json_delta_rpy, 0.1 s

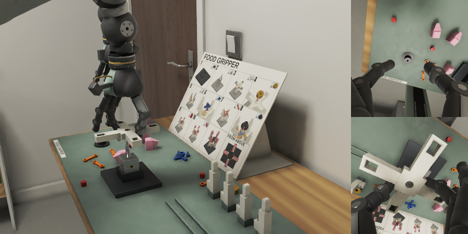R 421 -42 168, 0 0 -100, -52 85 0, 46, tips 0 -33 144, 23 80 145, 0 30 146, -23 80 145. L 500 296 178, -1 1 -100, 26 -96 -1, 48, tips 0 33 145, 23 -103 129, 0 -32 147, -23 -101 131. Base. Camera 172 -856 479, 40 86 -32, 90 -43 -4

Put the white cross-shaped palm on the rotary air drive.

{"right": {"position": {"x": 1.7, "y": 12.1, "z": -1.4}, "rotation": {"roll": -0.2, "pitch": 0.1, "yaw": 1.0}, "grip": 0.25, "index": {"index_x": 0.0, "index_y": -1.5, "index_z": 0.3}, "ring": {"ring_x": 0.0, "ring_y": -1.5, "ring_z": 0.3}}, "left": {"position": {"x": 0.1, "y": 0.5, "z": -0.2}}}
